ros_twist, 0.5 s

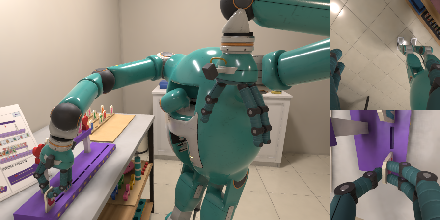R 587 -5 87, 25 -21 -95, -73 61 -33, 2, tips 0 -9 146, 12 10 146, -12 9 146. L 272 354 325, 0 0 -100, 0 -100 0, 126, tips 0 75 145, 12 -74 147, -12 -74 147. Base. Camera 638 656 488, -54 -80 -27, -83 56 0

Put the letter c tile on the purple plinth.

right_twist: {linear: {x: 0.006, y: -0.004, z: -0.009}, angular: {x: 0.00, y: 0.00, z: 0.00}}
right_gripper: {position: 0.000}
right_thumb: {thumb_x: 0.000, thumb_y: -0.002, thumb_z: 0.001}
right_index: {index_x: 0.000, index_y: 0.003, index_z: 0.001}
right_middle: {middle_x: 0.000, middle_y: 0.004, middle_z: 0.003}
left_twist: {linear: {x: 0.000, y: 0.000, z: 0.000}, angular: {x: 0.00, y: 0.00, z: 0.00}}
left_gripper: {position: 0.126}
left_thumb: {thumb_x: 0.000, thumb_y: 0.000, thumb_z: 0.000}
left_index: {index_x: 0.000, index_y: 0.000, index_z: 0.000}
left_middle: {middle_x: 0.000, middle_y: 0.000, middle_z: 0.000}
cmd_vel: {linear: {x: 0.000, y: 0.000}, angular: {z: 0.000}}
